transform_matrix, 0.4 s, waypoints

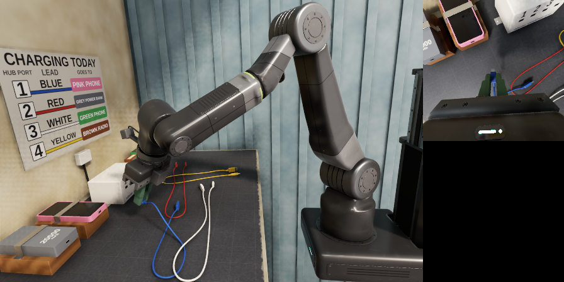R 617 195 81, 40 -16 -90, -33 -94 3, 11. Base. Camera 329 733 371, 17 -95 -26, -99 -16 -7
matrix: 0.856 -0.329 0.399 0.617 -0.286 -0.944 -0.165 0.195 0.431 0.027 -0.902 0.081; gripper: 0.011
base: 0.000 0.000 0.000

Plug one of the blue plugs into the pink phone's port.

matrix: 0.900 -0.046 0.434 0.666 -0.029 -0.998 -0.047 0.210 0.435 0.029 -0.900 0.065; gripper: 0.000
